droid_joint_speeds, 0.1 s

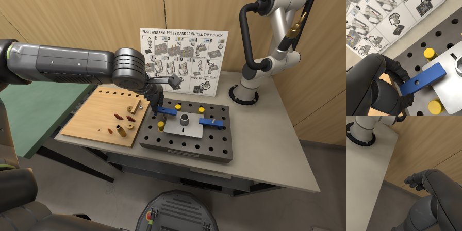R joints 65 114 -33 130 95 -70 37, 348 -422 241, 0 0 -100, 99 -17 0, 96, tips 15 -12 123, 21 106 124, 4 106 125, -13 107 122, -28 104 102. L joints 123 48 -109 125 75 -74 80, 446 156 121, -18 0 -98, -98 0 18, 19, tips 15 -31 124, 23 -65 125, 5 -65 125, -10 -43 56, -22 -42 51. Torso joints 181. Base. Head 12 44. Camera 153 16 494, 58 15 -80, 20 -98 -4

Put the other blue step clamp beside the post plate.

[0.00, 0.00, 0.00, 0.00, 0.00, 0.00, 0.00, 0.00, 0.000, 0.000, 0.000, 0.000, 0.000, 0.000, 0.000, 0.000, 0.000, 0.000, 0.000, 0.000, 0.000, 0.000, 0.000, 0.00, 0.00, 0.00, 0.00, 0.00, 0.00, 0.00, 0.95, 0.000, 0.000, 0.000, 0.000, 0.000, 0.000, 0.000, 0.000, 0.000, 0.000, 0.000, 0.000, 0.000, 0.000, 0.000, 0.000, 0.000, 0.000, 0.00, 0.00, 0.00]
